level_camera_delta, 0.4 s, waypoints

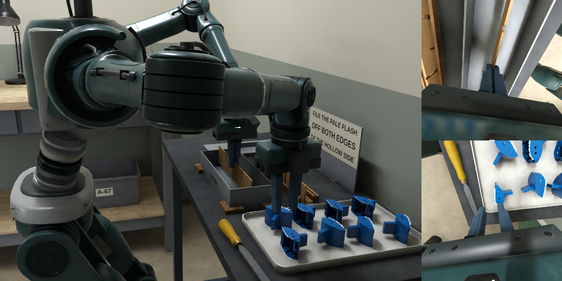R 141 337 682, 0 100 1, 93 0 36, 24. L 65 385 1024, -1 100 1, -97 -1 -26, 2. Base. Camera 451, 0 30 95, 100 -1 0

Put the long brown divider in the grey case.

L500511500500500500498 B500500500
